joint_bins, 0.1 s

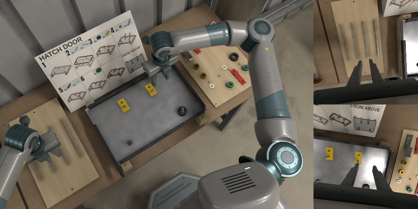R joints 94 34 -86 107 -86 95 -107, 578 -139 129, 1 0 -100, 0 -100 0, 50. L joints 96 65 -86 116 -84 97 -128, 518 371 136, 0 0 -100, 0 -100 0, 26. Torso joints 671. Base. Camera 138 155 1169, 31 -20 -93, -53 -85 0

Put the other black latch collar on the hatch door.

128 140 127 130 129 127 119 109 128 128 128 128 128 128 128 51 128 128 128 128
